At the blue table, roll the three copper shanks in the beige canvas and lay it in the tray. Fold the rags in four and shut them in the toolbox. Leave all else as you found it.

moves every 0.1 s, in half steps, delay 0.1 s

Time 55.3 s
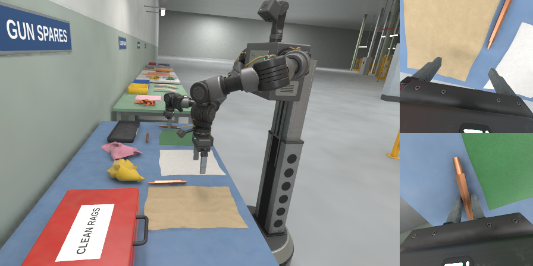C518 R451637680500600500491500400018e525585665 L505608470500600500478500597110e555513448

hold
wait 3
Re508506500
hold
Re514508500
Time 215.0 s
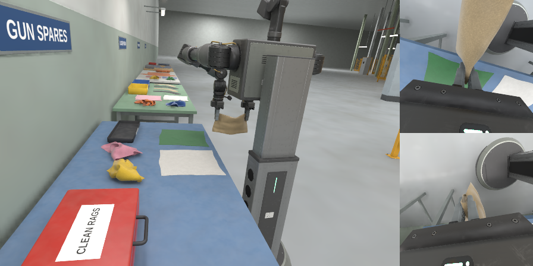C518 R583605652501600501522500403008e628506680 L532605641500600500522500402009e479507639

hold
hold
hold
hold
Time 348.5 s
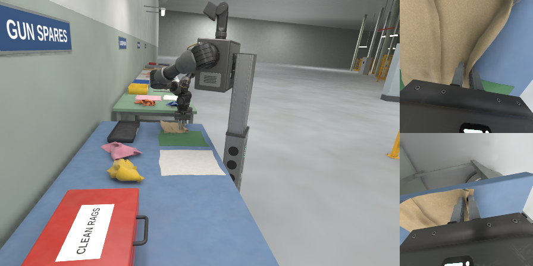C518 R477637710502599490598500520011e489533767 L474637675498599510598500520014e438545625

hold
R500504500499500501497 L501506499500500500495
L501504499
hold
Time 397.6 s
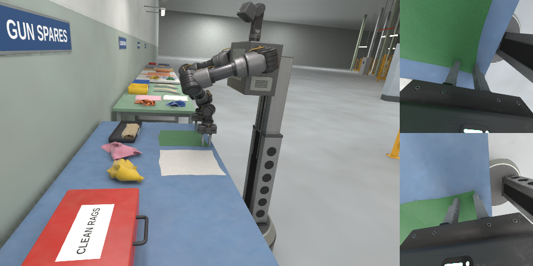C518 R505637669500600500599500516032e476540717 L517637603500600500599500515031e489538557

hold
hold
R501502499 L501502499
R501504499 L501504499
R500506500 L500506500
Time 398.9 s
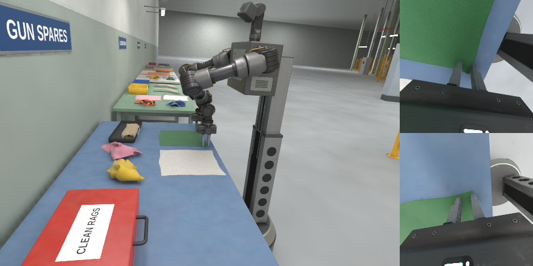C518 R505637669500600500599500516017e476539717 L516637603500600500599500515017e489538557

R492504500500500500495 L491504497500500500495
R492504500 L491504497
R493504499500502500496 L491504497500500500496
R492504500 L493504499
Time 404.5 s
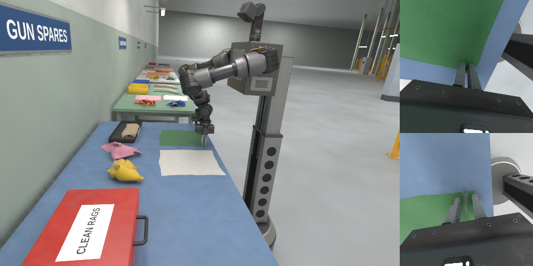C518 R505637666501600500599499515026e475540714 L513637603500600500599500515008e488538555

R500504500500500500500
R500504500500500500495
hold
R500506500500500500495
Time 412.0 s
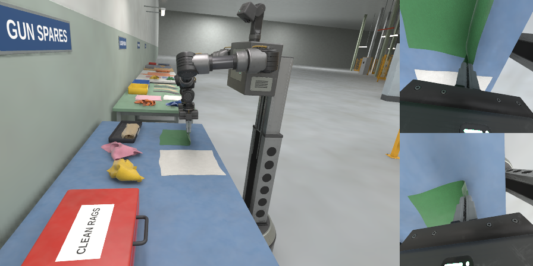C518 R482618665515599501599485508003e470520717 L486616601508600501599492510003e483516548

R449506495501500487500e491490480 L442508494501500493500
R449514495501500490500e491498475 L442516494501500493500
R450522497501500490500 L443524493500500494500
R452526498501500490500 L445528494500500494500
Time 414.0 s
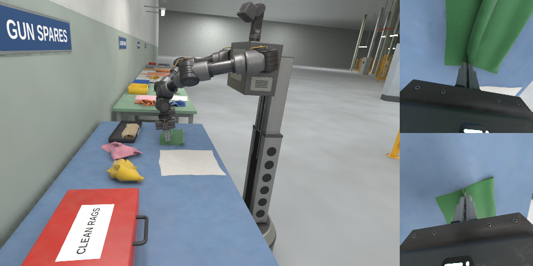C518 R457634664531595502595469508003e467528698 L458633598517599501598483510003e487529566

R490508504 L492510500
hold
L499500499
R500500500
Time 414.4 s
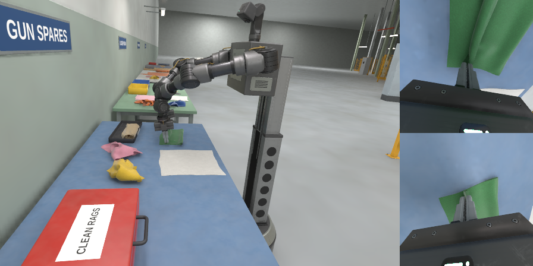C518 R456635664531595502595469508003e467529697 L457634598517599501598483510003e487531568

hold
hold
R500500500500500500511 L500502500501500499512
hold
L500500500
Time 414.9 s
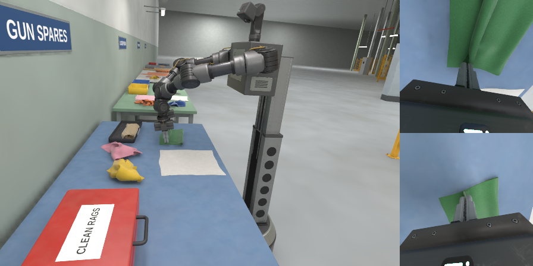C518 R456635664531595502595469508014e467529697 L457635598518598502598482510004e488532568

hold
hold
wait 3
R487500499 L491502497
R473500499499500501500 L482502496499500501500
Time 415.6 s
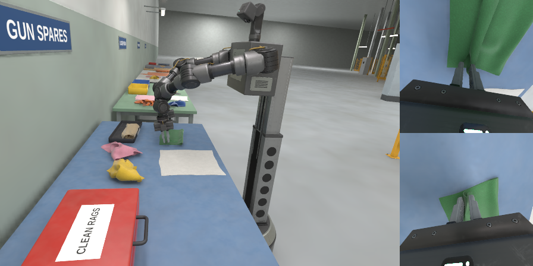C518 R456635664531595502595469508014e467529696 L457634598518598502598482510015e488532569

R459500497500500503500 L470504496
R449500495500500503500 L463502498500500503500
R449502495500500506500 L463504498500500503500
R453502497 L467502496
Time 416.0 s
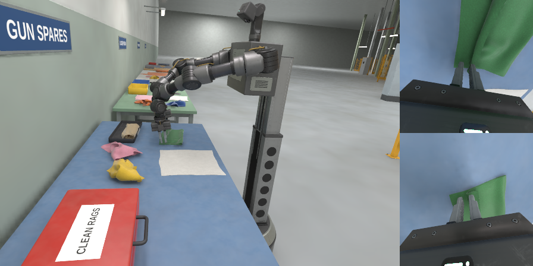C518 R446635664529596502595471508014e466530689 L450635598517599501598483510015e491535578

R466500498500500506500 L473500499500502503500e513512527
R473498496500500503506 L480496500499502504506e504500507
R484496499500500503500 L489494497
R494492497500500503514 L496492499500500503514
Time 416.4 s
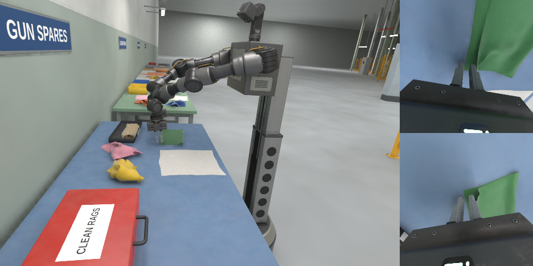C518 R440635663527596502596473508020e466531684 L446635598515599501598485509021e493537582

R500480500 L499482499
R501468501500500500509 L500470500500498500508
R500456500 L500456500
R500452500500500500503 L501450499500500500504
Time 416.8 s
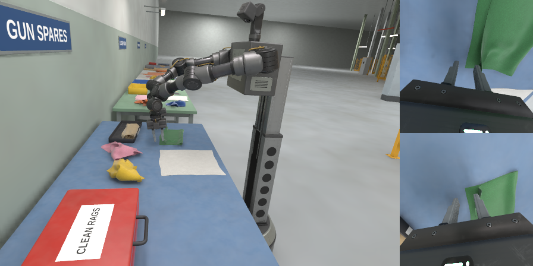C518 R440629663526596502596473508037e465526688 L446630598514599501598486510037e490532578

R500456500e493462519 L501454499
R501468499 L501466501
R500482500 L501482501
hold
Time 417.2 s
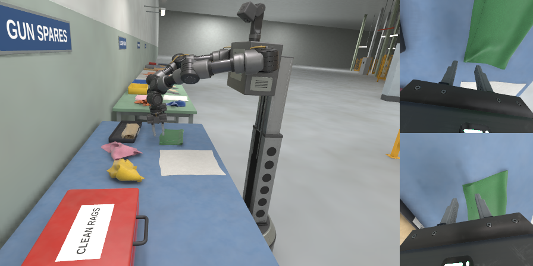C518 R440623663526597502596474508040e464521691 L446623597514599501599486510041e487525573

R501498501
hold
hold
hold
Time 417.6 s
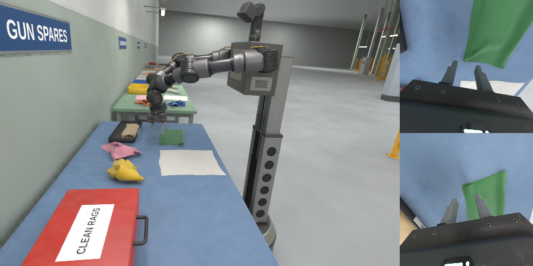C518 R440622663526596502596474508040e464520691 L446623597514599501599486510041e487525573

R504498498499492501500 L515494484
R508498500499482501503 L530488468500498503500
R513494498497472503500 L545478447500498506500
R517492497496464504505 L558472436502498507500
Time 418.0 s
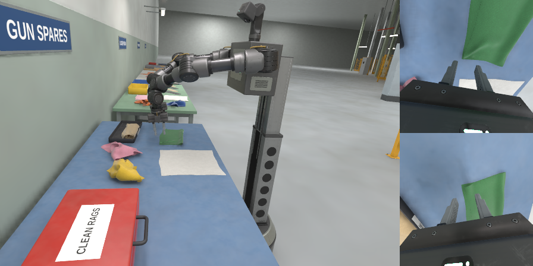C518 R441622663525597503596474515040e464519692 L449621594513599501599487510041e484521559

R520492497493460504500 L566470431500498508500
R520494500493460504500 L571474432499498507503
R520496500493460504500 L571478432499498504500e516476394
R518498501494460506503 L569482431499498504500e523478398
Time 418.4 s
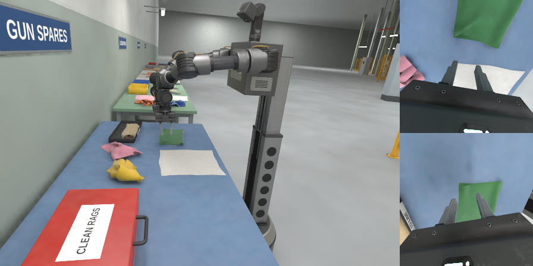C518 R445621663521598505589478541045e464516695 L462616581507600501599493512041e485515534

R517498500494460506500 L569486431500498506500e525484408
R518498498494460506500 L571488432500498506500e529486412
R518498498493460504500 L572490430500498506500
R518500498493462504500 L572494430499498507500
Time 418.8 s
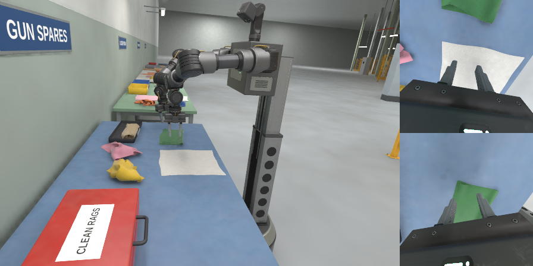C518 R449621662515599507573484567048e464514698 L477613565502600501599498514044e491512515

R517502500494462506500e499484504 L571496432
R517502500496462504503e500484503 L571500432
R517504497496462504500e503500511 L572502430
R517506497494464503500e506514522 L575506430
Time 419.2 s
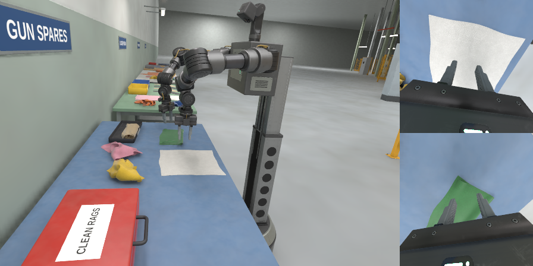C518 R452621662511599507556488582048e464512700 L489613554500600500599500514044e500512500

R517508497493464504500e505516521 L573506432500498500500
R517510500493464504500e505514518 L575508433
R516512498494464506500e505516515 L575508433
R517514497496464504500e506520514 L576512432
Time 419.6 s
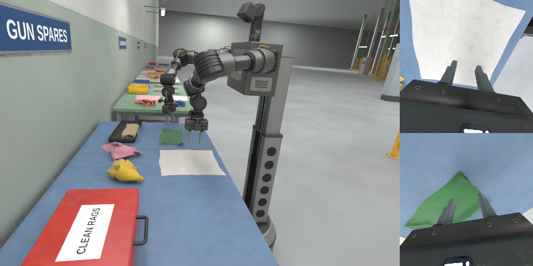C518 R455623662506600504532494595051e465514704 L505614539500600500599500515044e512513486

R517516497496464504500e505514513 L576516432
R517516497496464504500 L575516430
R518520498493464504500 L576520432e605520434
R516518498493466504500e506516514 L575520436500498500500e613522439
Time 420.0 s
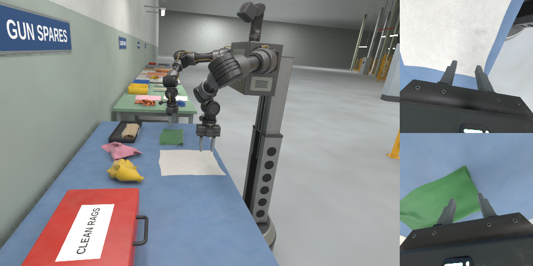C518 R458626661503600503511497599051e466517705 L518617527500600500599500515044e529516473

R514516500496472504500e509522517 L562518446e597518457
R510512498497480503500e507522513 L546512461e573508470
R506506500499490501500 L522506480
hold
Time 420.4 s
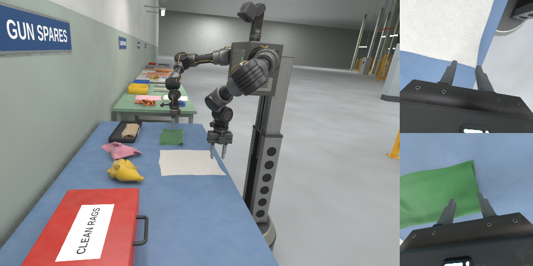C518 R461629661500600500494500600051e467521708 L529620517500600500599500516044e545518466

R499500501
hold
hold
R500508500 L500500500
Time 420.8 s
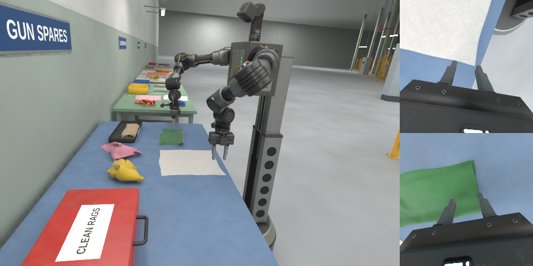C518 R460629661500600500493500600051e467521708 L529620517500600500599500516044e545518466

R500518500
R499530501500498500500
R499534501
R500530500
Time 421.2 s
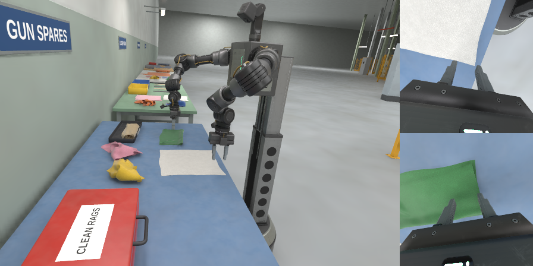C518 R460634661500600500492500600051e468524707 L529620517500600500599500516044e545518466

R500522500
hold
hold
hold
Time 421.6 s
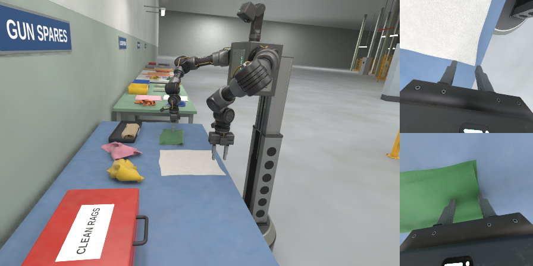C518 R460636661500600500492500600051e468526706 L529620517500600500599500516044e545518466

R500500500
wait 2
R500502500
R500504500
R500506500
R500506500500500500497
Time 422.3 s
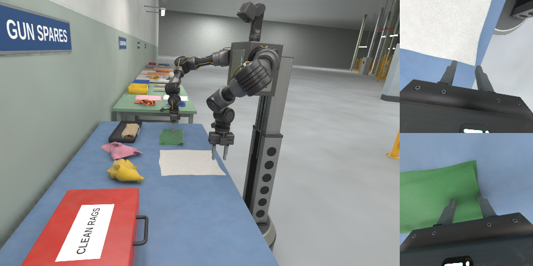C518 R460637661500600500492500600051e468526706 L529620517500600500599500516044e545518466

hold
R500506500499500499493
hold
hold
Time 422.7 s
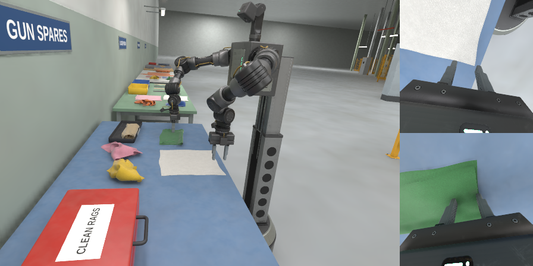C518 R460637661500600500492500600044e468527706 L529620517500600500599500516044e545518466

hold
R500504500500500500497
hold
hold
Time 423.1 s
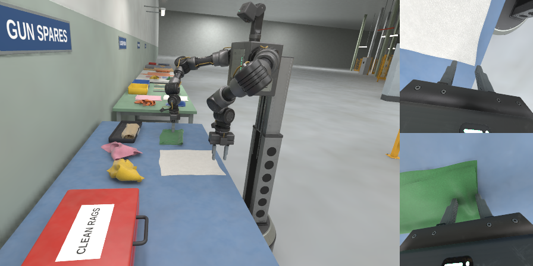C518 R460637661500600500492500600041e468527706 L529620517500600500599500516044e545518466

hold
R500506500499500501494
hold
R501504501
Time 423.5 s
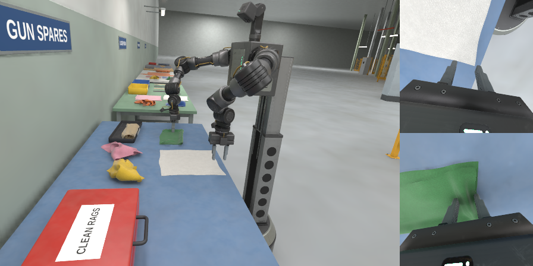C518 R460637661500600500492500600036e468527706 L529620517500600500599500516044e545518466

hold
R500506500499500499495
hold
hold
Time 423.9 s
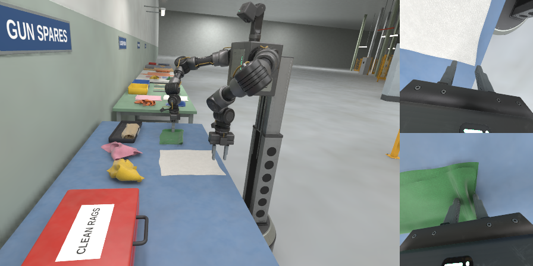C518 R460637661500600500492500600031e468527707 L529620517500600500599500516044e545518466

R503504500500500500500
R501504499500500500496
R500506500
hold
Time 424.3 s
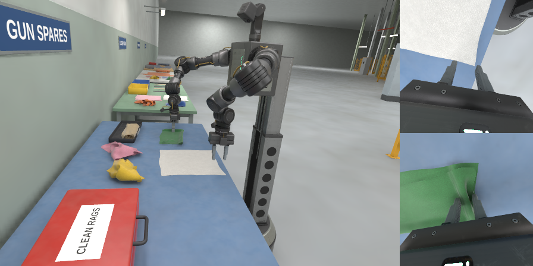C518 R460637661500600500492500600027e468527706 L529620517500600500599500516044e545518466

hold
R500504500500500500495
hold
hold
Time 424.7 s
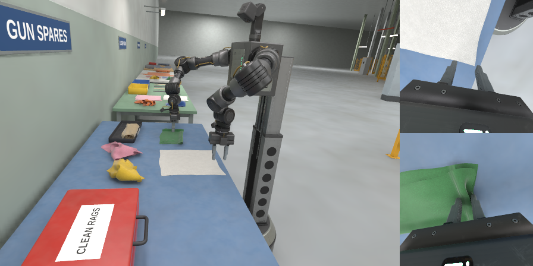C518 R460637661500600500492500600022e468527706 L529620517500600500599500516044e545518466

R500506500
R500506500499500499495
hold
R501504501
hold
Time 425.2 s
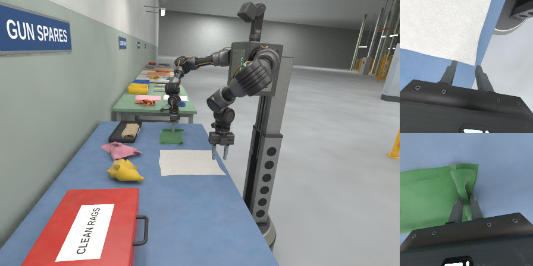C518 R460637661500600500492500600018e468527706 L529620517500600500599500516044e545518466

R501506501500500500495
hold
hold
hold
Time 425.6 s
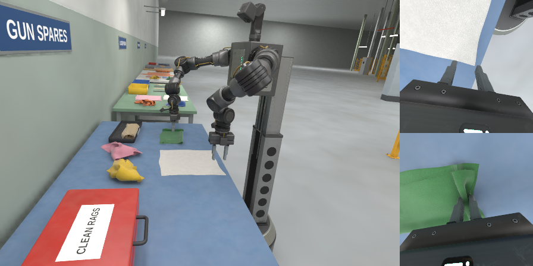C518 R460637661500600500492500600013e468527706 L529620517500600500599500516044e545518466

R501504501500500500495
R501506501
hold
hold
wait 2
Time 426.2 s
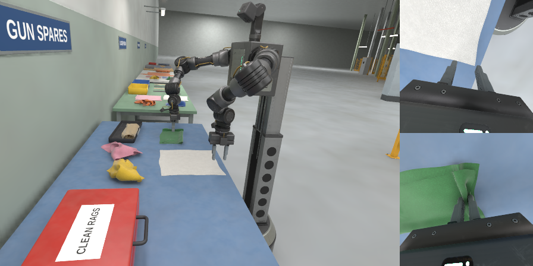C518 R460637661500600500492500600011e468527706 L529620517500600500599500516044e545518466

hold
R501504501
hold
R500506503
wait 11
R501504501
hold
R500506503
hold
hold
hold
hold
hold
hold
hold
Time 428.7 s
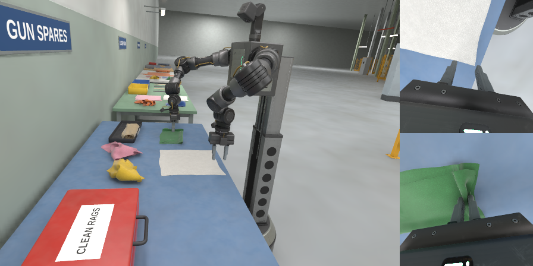C518 R460637661500600500492500600011e468527706 L529620517500600500599500516044e545518466

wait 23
R501504501500500500494
R501506501500500500494
R500506503500500500494
hold
hold
hold
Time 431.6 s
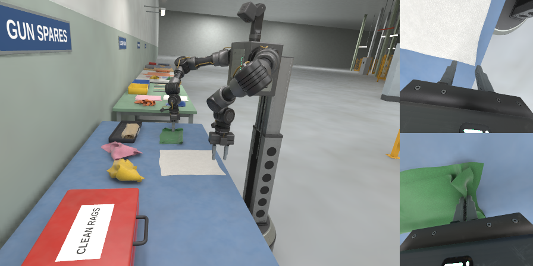C518 R460637661500600500492500600004e468527706 L529620517500600500599500516044e545518466

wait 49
R500494500
R501488496
R501476493503502500500
R501470490
R501470490
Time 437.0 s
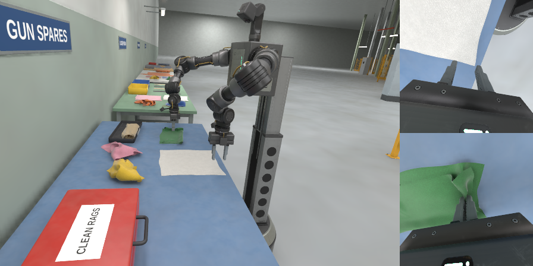C518 R460633660500600501493499600004e467524706 L529620517500600500599500516044e545518466

R503478491
hold
hold
R500500500
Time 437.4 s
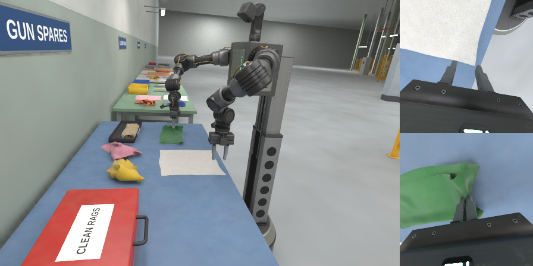C518 R460630659500600501493499600004e467522705 L529620517500600500599500516044e545518466

R500500500
hold
R501496496501500501500
R500490489503500500500
R502480477504500501500
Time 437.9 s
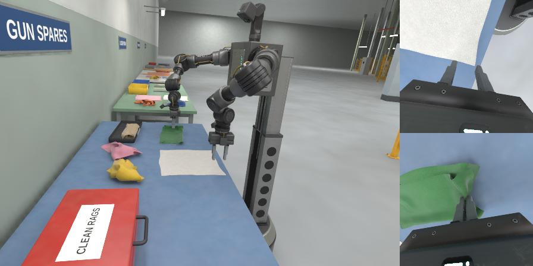C518 R461629658500600502493498600004e467522704 L529620517500600500599500516044e545518466

R502472469
R503468459504500501500
R502468458506500500500
R503470456508500500500
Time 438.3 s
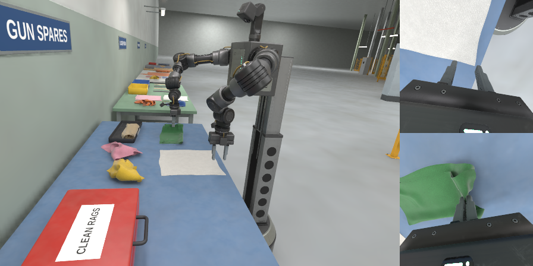C518 R461624651499600505493495600004e465519697 L529620517500600500599500516044e545518466

R503470459508500500500
R503470456508500500500
R503472456508500500500
R505480455510500501500
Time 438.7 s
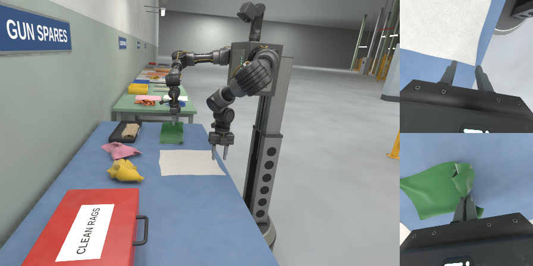C518 R462619643500600510493490599004e463516685 L529620517500600500599500516044e545518466

R505488455509500503500
R505498452507500501500e503496428
R505508452508500500500e507504426
R503516450510500501500
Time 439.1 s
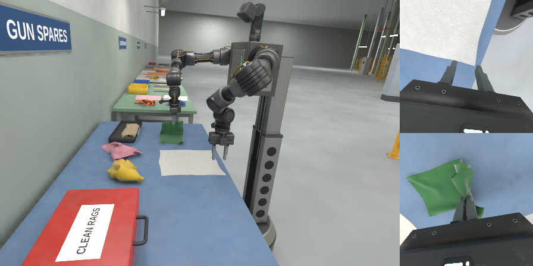C518 R462617634499599515493485599004e464515672 L529620517500600500599500516044e545518466

R505522452510500501500
R503524456510500501500
R505526460
R503530462504500501500
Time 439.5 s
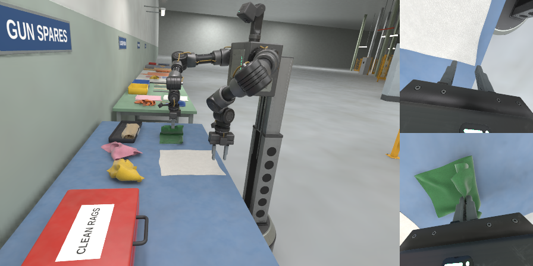C518 R463621625498598522493478597004e467520658 L529620517500600500599500516044e545518466

R502536463504500501500
R502536469506500500500
R502528477
R503518486501500501500
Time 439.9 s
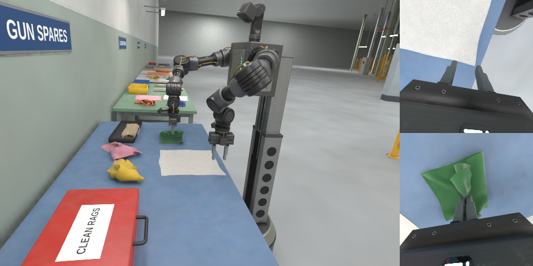C518 R463628618499597525493475597004e471525648 L529620517500600500599500516044e545518466

hold
hold
hold
hold
